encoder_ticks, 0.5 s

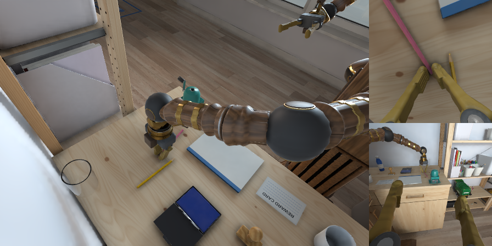R joints 130 45 30 124 61 -36 44, 406 -60 229, 13 98 -14, 95 -16 -25, 100. L joints 120 71 32 74 109 64 -98, 421 599 14, 0 0 -100, -100 2 0, 8. Torso joints 322. Camera 142 822 596, 42 -48 -77, -69 -72 8
3527,2562,2388,3456,2741,1637,2546,100,3412,2861,2413,2886,3285,2779,936,8,322

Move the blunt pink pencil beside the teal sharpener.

3527,2562,2388,3455,2741,1637,2546,100,3447,2863,2379,2938,3162,2753,943,11,322
